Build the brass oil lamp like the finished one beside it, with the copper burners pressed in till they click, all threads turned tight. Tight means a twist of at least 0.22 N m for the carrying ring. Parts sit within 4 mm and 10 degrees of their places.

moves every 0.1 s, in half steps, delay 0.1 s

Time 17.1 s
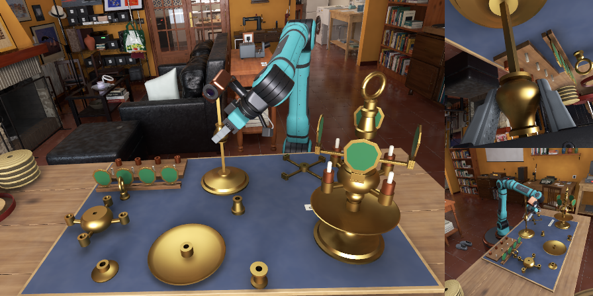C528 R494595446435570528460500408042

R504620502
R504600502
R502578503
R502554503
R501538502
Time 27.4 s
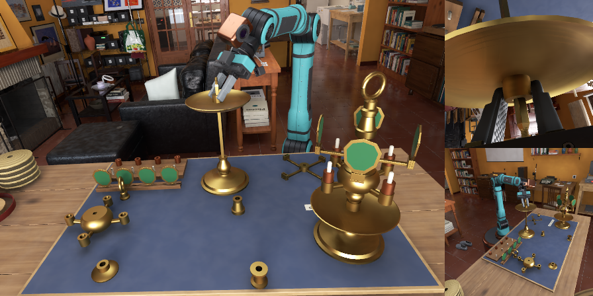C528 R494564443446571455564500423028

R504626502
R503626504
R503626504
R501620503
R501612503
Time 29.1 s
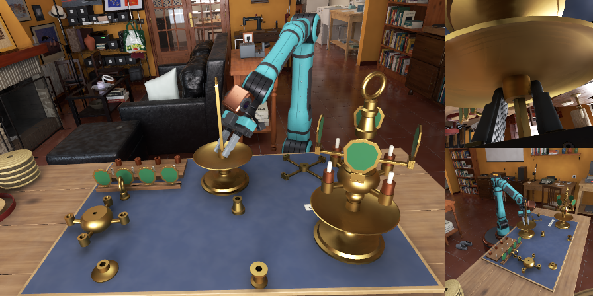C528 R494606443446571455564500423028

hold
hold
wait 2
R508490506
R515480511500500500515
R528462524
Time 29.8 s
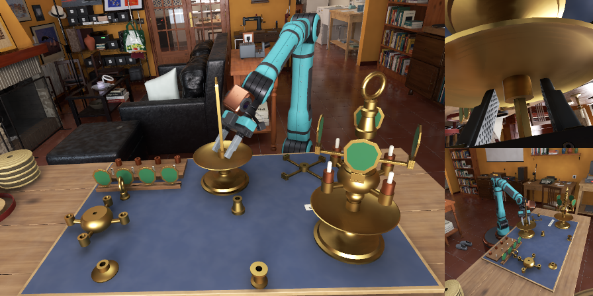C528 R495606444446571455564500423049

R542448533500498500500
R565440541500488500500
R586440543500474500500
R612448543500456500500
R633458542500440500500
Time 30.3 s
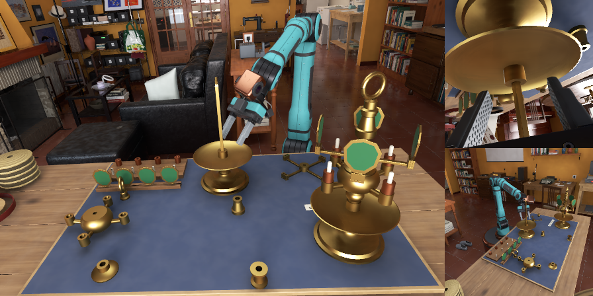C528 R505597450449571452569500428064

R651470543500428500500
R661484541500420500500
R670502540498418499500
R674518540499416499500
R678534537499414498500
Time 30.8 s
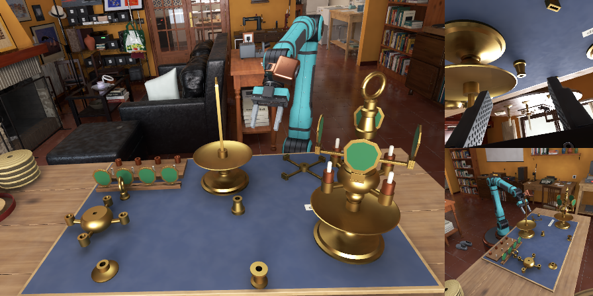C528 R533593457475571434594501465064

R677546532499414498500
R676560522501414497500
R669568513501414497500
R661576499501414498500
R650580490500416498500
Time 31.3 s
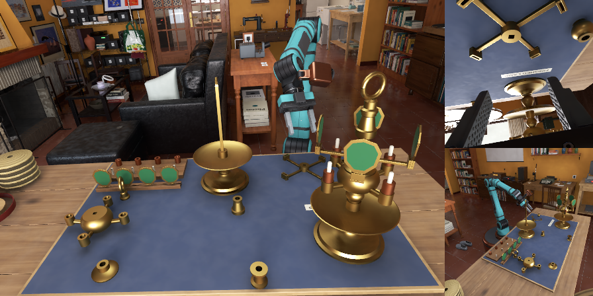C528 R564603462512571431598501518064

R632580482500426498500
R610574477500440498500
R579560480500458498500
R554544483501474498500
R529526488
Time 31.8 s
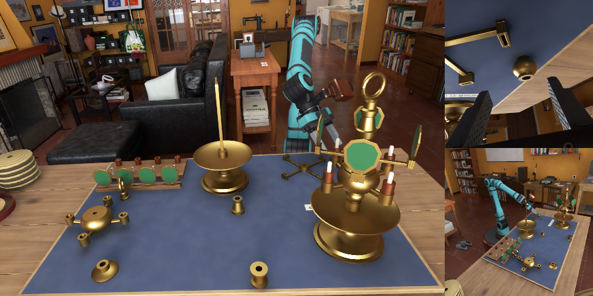C528 R586617458539571442583501556064

hold
R505504498
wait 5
R500498500
hold
hold
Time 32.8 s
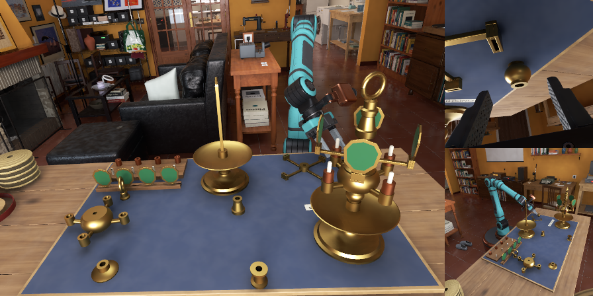C528 R589619457542571443580500559064

R503504497
R507512492
R514526480
R523536470
R524542466
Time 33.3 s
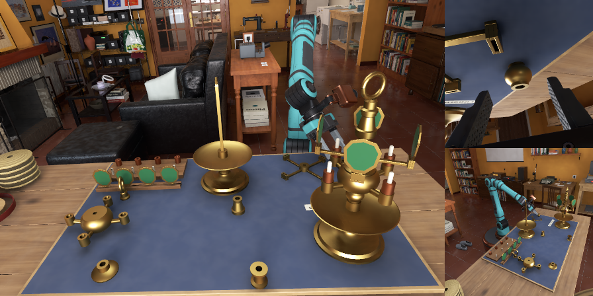C528 R589621456542571443580500559064

R526540467
R519532473
R516524481
hold
hold
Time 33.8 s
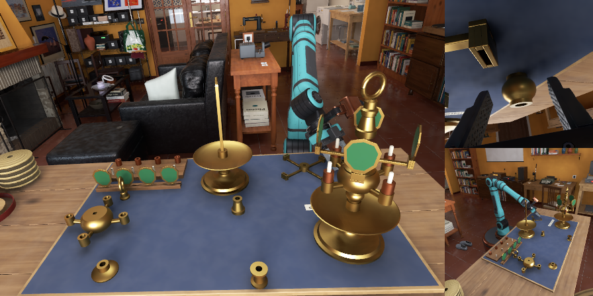C528 R594628450542571444580500559064

hold
R500500500500498500460
R500498500500498500460
R500498500500498500460
R499498502500500500463
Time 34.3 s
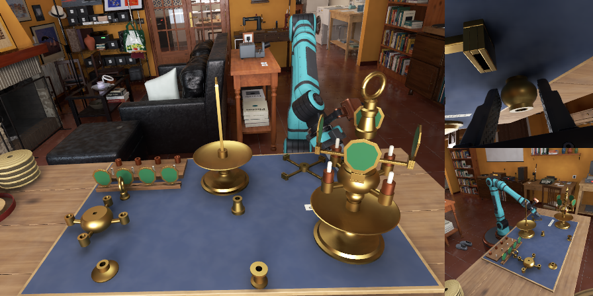C528 R594629449542571444580500560037

R501498503
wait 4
R499486502
R497470501
R489440500
R475412497
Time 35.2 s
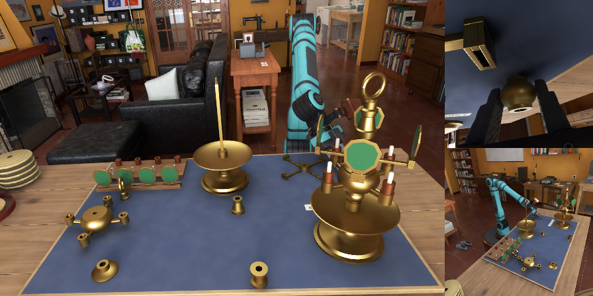C528 R594628449542571444580500560037

R449382492498500499500
R425360487
R405348485
R392344484498498499500
R385346485
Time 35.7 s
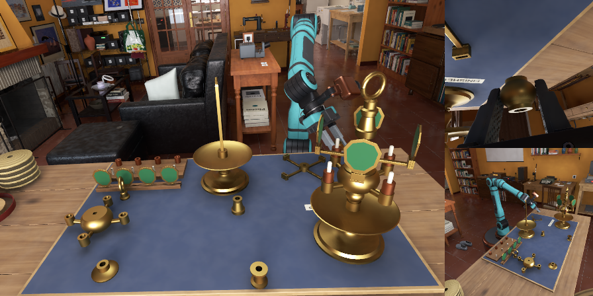C528 R585608447542571444580500560037

R380346487
R376348491
R374350495
R373352498500498500500
R373354498
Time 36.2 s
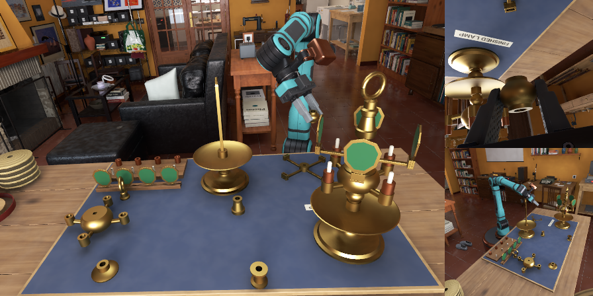C528 R565583445543571444579500561037

R370354499
R367356500
R365358500499498502500
R360364500
R354376500502496501500
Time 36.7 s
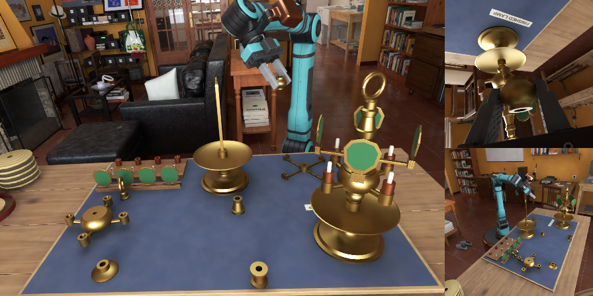C528 R539553444544571444579500562037

R348392499500496500500
R348424497500494500500
R355460496500494500500
R375500495500494500500
R401530495500494500500
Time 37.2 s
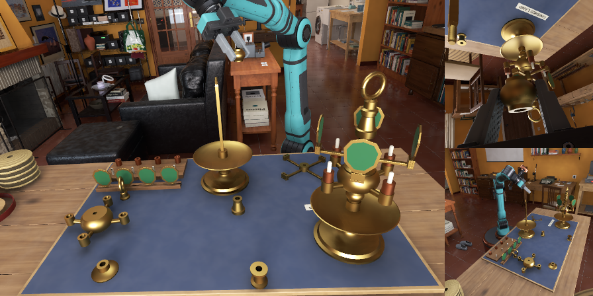C528 R511534444545571446577500564037

R436544498
R467544499
R488530501
hold
hold
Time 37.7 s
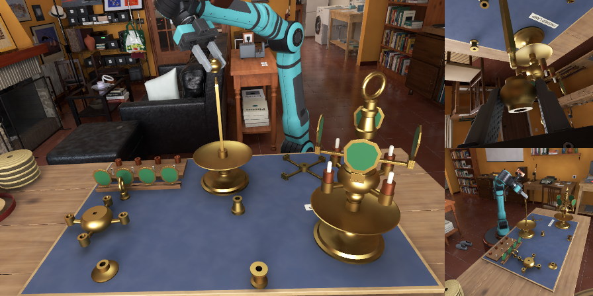C528 R498541443547571447575500566037

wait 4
R504496502
R505496503
R508496502
hold
hold
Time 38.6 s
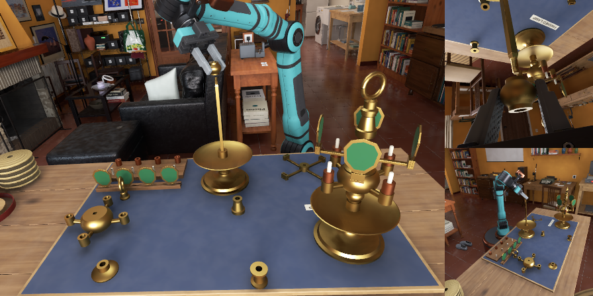C528 R497542443547571448575500566037

R504496502
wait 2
R503504504
R504514502501500503500
R504526502
R504534502
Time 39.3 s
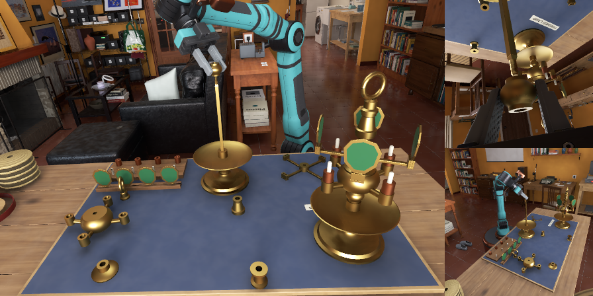C528 R498543443546571448575500566037

R504540502502500501500
R503542504
R501550503
R501560503
R501580503
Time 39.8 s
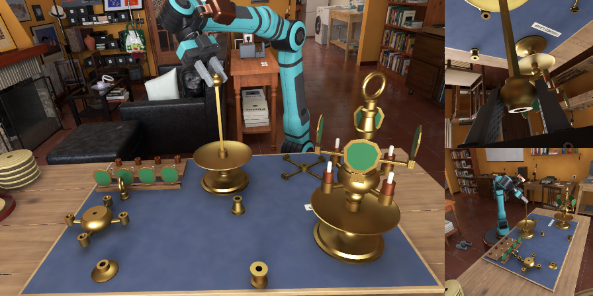C528 R498552443546572448575500566037

R504600502
R504616502
R504626502
R503630504
R503632504
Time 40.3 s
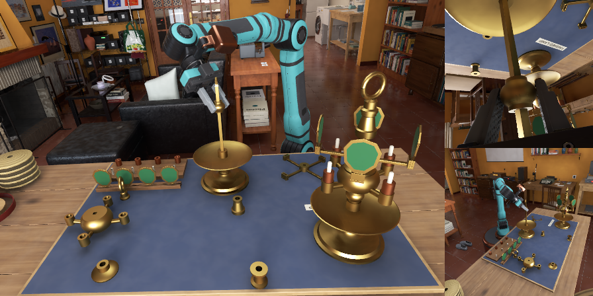C528 R498571443546572448575500566037

R503628504
R504620502
R504598502
R504576502
R503554504
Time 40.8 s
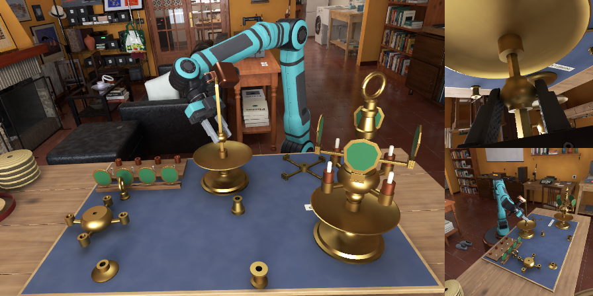C528 R498594443546572448575500566037

R501538503
hold
hold
hold
hold
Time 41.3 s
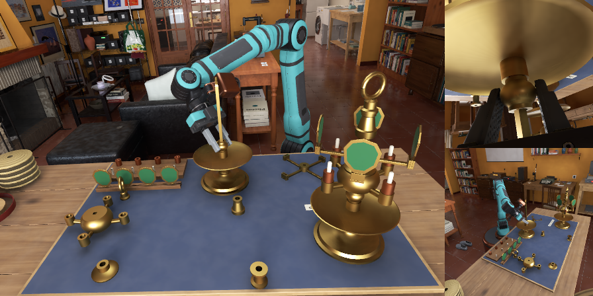C528 R498601443546572448575500566037

R502502501502500501518
hold
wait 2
R504496502
hold
hold
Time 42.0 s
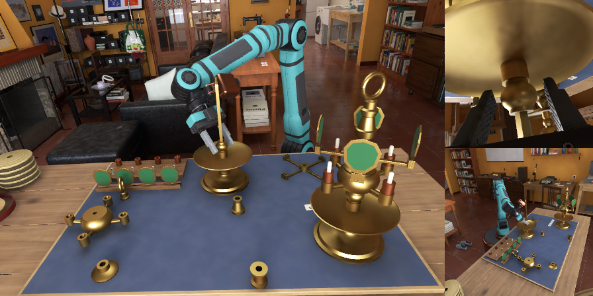C528 R498601443546573448575500566055

R496488507
R491478513
R480462526
R469448536498500499540
R452446534500500500540
R433450527500500500540
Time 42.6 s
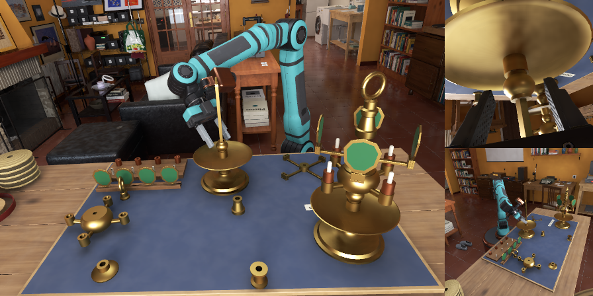C528 R495596447546572448575500566067

R402460509500500500530
R374470493
R348480478
R334488466
R329496457
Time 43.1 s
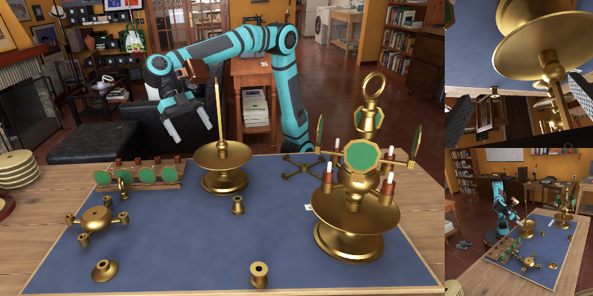C528 R474590447546572448575500566108

R329504448498498499500
R331512439
R334518434
R340522431
R346526428
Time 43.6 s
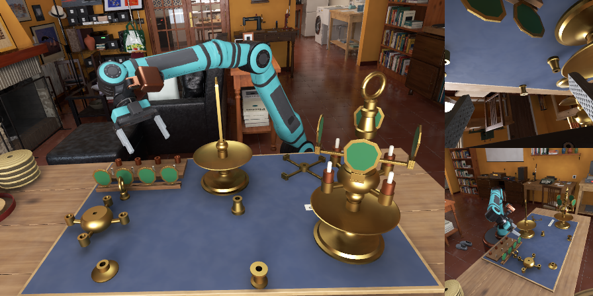C528 R445591438547572449574499567108

R358528430
R369530431
R385532435
R398532440
R414536444
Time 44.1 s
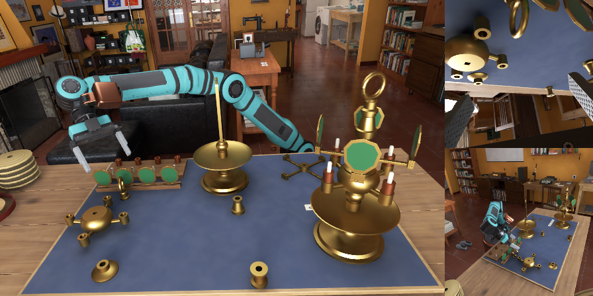C528 R416597424547572449574499567108

R429540447497500501500
R446550443
R464562439
R488572435
R507576438498500499500
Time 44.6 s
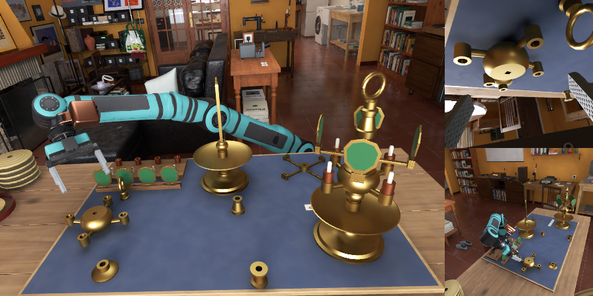C528 R403606413547572448574500567108

R519562451
R520542465
R514522482
hold
R505502498
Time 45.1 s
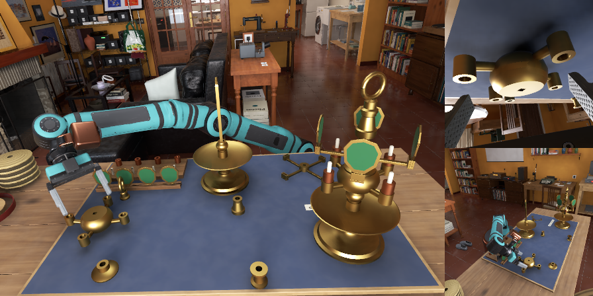C528 R405616405547571448574500567108

hold
hold
R508502497
R514510491
R524524481
R531536471
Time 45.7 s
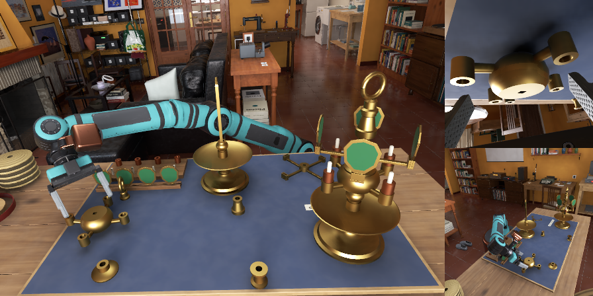C528 R405617404547571448574500567108

R533542467500498500500
R532540469
R526532475
R521522482
R516512488
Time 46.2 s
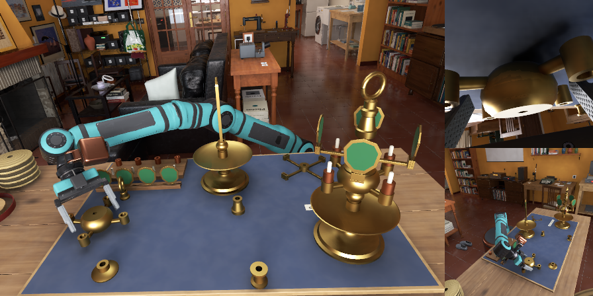C528 R411625398548571448574500568108

hold
hold
R504498502500500500460
R504498502500500500460
R504498502500500500460
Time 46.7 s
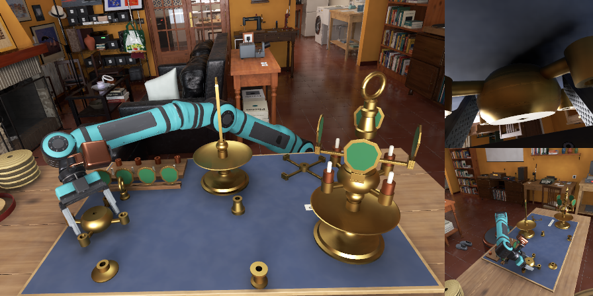C528 R412627397548571448574500568085

R504498502500500500490
R504498502500500500490
R504498502500500500490
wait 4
R504486502
R504472502
R506442501
R515410501
R530376503
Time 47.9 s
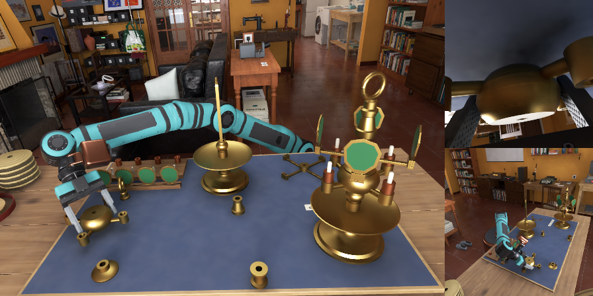C528 R412625397548571449574499568084

R548352503
R569338507
R584332513
R594336523
R598338532
